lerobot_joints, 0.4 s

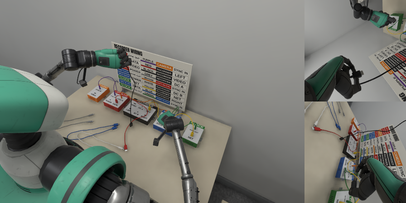R joints 22 56 -26 119 58 -57 -38, 487 -207 179, 43 -18 -89, 39 92 0, 15, tips 17 26 106, 17 69 108, 6 44 74, -10 40 66, -21 39 59. L joints 70 38 -44 131 40 -65 -40, 487 18 524, 98 0 -20, 0 100 1, 7, tips 18 -31 107, 18 -61 109, 6 -45 62, -10 -43 56, -22 -41 51. Torso joints 318. Base. Camera -37 -414 917, 61 36 -70, 49 -87 -1
{"right_j1.pos": 21.7, "right_j2.pos": 56.2, "right_j3.pos": -25.5, "right_j4.pos": 118.9, "right_j5.pos": 57.5, "right_j6.pos": -57.0, "right_j7.pos": -37.6, "right_grip.pos": 16, "right_thumb_x.pos": 16.8, "right_thumb_y.pos": 26.0, "right_thumb_z.pos": 106.5, "right_index_x.pos": 17.2, "right_index_y.pos": 68.6, "right_index_z.pos": 107.8, "right_middle_x.pos": 6.4, "right_middle_y.pos": 43.7, "right_middle_z.pos": 73.8, "right_ring_x.pos": -9.7, "right_ring_y.pos": 40.5, "right_ring_z.pos": 65.8, "right_little_x.pos": -21.5, "right_little_y.pos": 39.1, "right_little_z.pos": 59.3, "left_j1.pos": 70.5, "left_j2.pos": 38.1, "left_j3.pos": -43.7, "left_j4.pos": 130.7, "left_j5.pos": 40.5, "left_j6.pos": -65.2, "left_j7.pos": -40.1, "left_grip.pos": 8, "left_thumb_x.pos": 18.1, "left_thumb_y.pos": -30.8, "left_thumb_z.pos": 107.0, "left_index_x.pos": 18.4, "left_index_y.pos": -60.9, "left_index_z.pos": 109.4, "left_middle_x.pos": 6.4, "left_middle_y.pos": -45.2, "left_middle_z.pos": 62.4, "left_ring_x.pos": -10.3, "left_ring_y.pos": -43.2, "left_ring_z.pos": 56.1, "left_little_x.pos": -21.8, "left_little_y.pos": -41.5, "left_little_z.pos": 51.4, "t1.pos": 318.3, "forward.pos": 0.0, "left.pos": 0.0, "turn_left.pos": 0.0}

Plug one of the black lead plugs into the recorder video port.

{"right_j1.pos": 21.7, "right_j2.pos": 56.2, "right_j3.pos": -25.5, "right_j4.pos": 118.9, "right_j5.pos": 57.6, "right_j6.pos": -57.1, "right_j7.pos": -37.6, "right_grip.pos": 16, "right_thumb_x.pos": 16.9, "right_thumb_y.pos": 25.4, "right_thumb_z.pos": 107.1, "right_index_x.pos": 17.2, "right_index_y.pos": 68.2, "right_index_z.pos": 108.2, "right_middle_x.pos": 6.4, "right_middle_y.pos": 43.8, "right_middle_z.pos": 73.7, "right_ring_x.pos": -9.8, "right_ring_y.pos": 40.5, "right_ring_z.pos": 65.9, "right_little_x.pos": -21.0, "right_little_y.pos": 39.0, "right_little_z.pos": 59.3, "left_j1.pos": 80.1, "left_j2.pos": 33.8, "left_j3.pos": -41.2, "left_j4.pos": 124.7, "left_j5.pos": 47.8, "left_j6.pos": -70.6, "left_j7.pos": -42.0, "left_grip.pos": 0, "left_thumb_x.pos": 19.1, "left_thumb_y.pos": -48.8, "left_thumb_z.pos": 96.9, "left_index_x.pos": 22.0, "left_index_y.pos": -42.1, "left_index_z.pos": 98.0, "left_middle_x.pos": 6.4, "left_middle_y.pos": -45.2, "left_middle_z.pos": 62.3, "left_ring_x.pos": -10.6, "left_ring_y.pos": -42.9, "left_ring_z.pos": 56.3, "left_little_x.pos": -21.4, "left_little_y.pos": -41.5, "left_little_z.pos": 51.5, "t1.pos": 318.3, "forward.pos": 0.1, "left.pos": -0.1, "turn_left.pos": 0.0}
